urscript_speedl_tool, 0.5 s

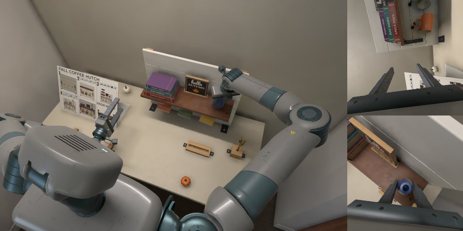R 211 902 694, -5 95 31, 99 0 17, 51. L -314 951 713, 35 0 94, 0 100 0, 80. Base. Camera 1200, -2 83 56, 100 2 0

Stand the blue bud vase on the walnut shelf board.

speedl(in_tool([-0.010, -0.002, 0.032, -0.01, -0.02, 0.00]), a=5) # right
rq_move(173) # right
speedl(in_tool([0.000, 0.000, 0.000, 0.00, 0.00, 0.00]), a=5) # left
rq_move(95) # left
set_base([0.000, 0.000, 0.000])
